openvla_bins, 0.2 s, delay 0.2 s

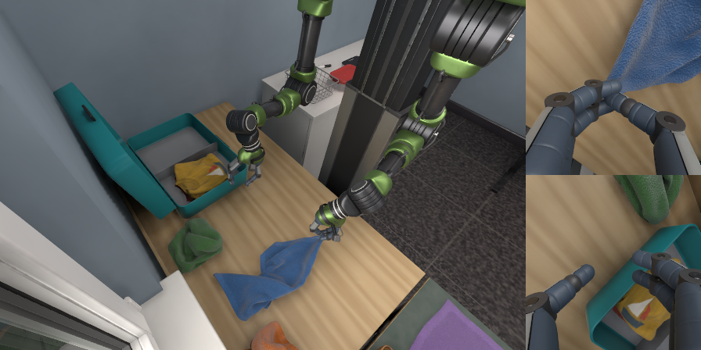R -81 21 981, -37 77 53, -92 -19 -35, 40, tips 0 -29 145, 12 28 146, -12 28 147. L 197 201 912, -7 66 75, -100 -8 -3, 0, tips 0 0 140, 12 0 143, -12 -3 144. Base. Camera 942, 3 -64 -77

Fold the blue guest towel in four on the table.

128 128 128 128 128 128 80 128 128 128 128 128 128 128 128 128 116 122 115 120 120 134 0 128 128 128 128 128 128 128 128 128 128 128 128
